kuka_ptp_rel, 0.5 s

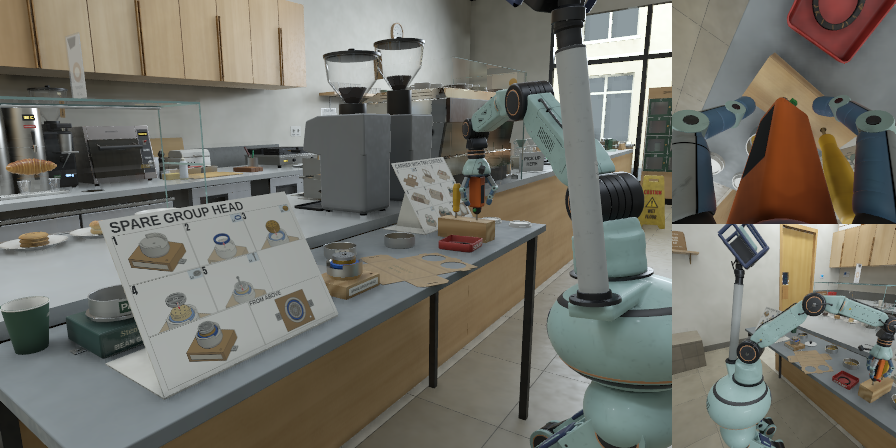R joints 32 37 63 3 74 -47, 502 -321 139, -5 0 -100, 97 25 -5, 66, tips 0 -41 146, 35 20 146, -36 21 146. Torso joints 244. Base. Camera -464 1161 400, 75 -64 -19, -65 -76 -3

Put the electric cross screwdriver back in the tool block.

PTP_REL {A1 0.42, A2 -1.55, A3 -5.83, A4 -0.05, A5 7.38, A6 0.02}
GRIP(65.9)
